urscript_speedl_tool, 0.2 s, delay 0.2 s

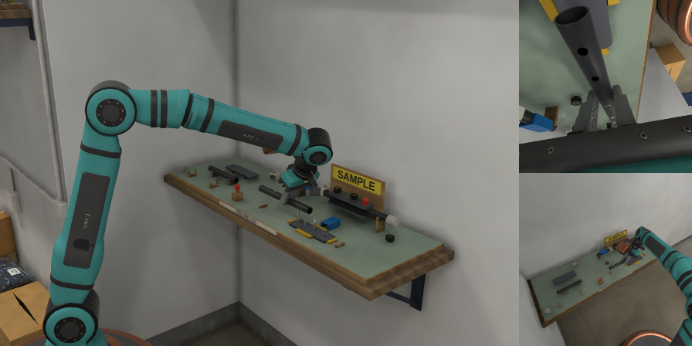R 86 624 1522, -31 86 40, -79 0 -61, 22. Camera 710, 0 33 94, 100 0 0

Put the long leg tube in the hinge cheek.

speedl(in_tool([0.013, 0.008, 0.027, 0.00, 0.00, 0.00]), a=5)
rq_move(255)
